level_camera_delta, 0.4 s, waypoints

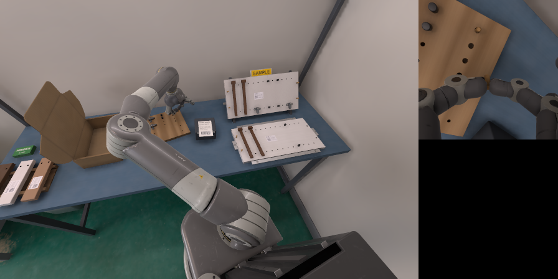R -194 664 738, -1 96 28, 68 -20 70, 1, tips 0 -13 157, 30 96 176, 0 11 159, -30 98 175. Base. Head -23 53. Camera 745, 0 79 61, 100 0 0

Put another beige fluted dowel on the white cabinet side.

R577470475529499510499t500522484i500498501m500466473r500496501 B500500500 E501500
